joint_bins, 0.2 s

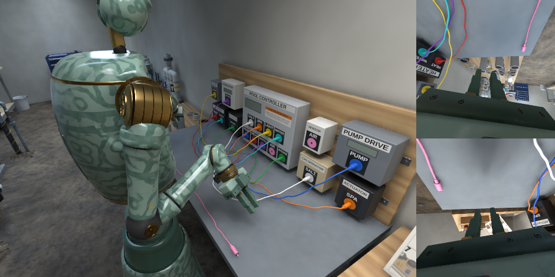R joints -15 7 -14 132 0 -121 109, 306 -327 108, 31 -63 -71, 89 46 -1, 21. L joints -12 13 -4 141 17 -135 109, 300 381 166, 29 64 -71, -90 44 2, 20. Torso joints 402. Base. Camera -37 -734 655, 38 79 -48, 89 -46 -6

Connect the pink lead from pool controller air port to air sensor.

117 119 136 130 120 124 143 48 111 134 148 120 128 144 142 47 128 128 128 128
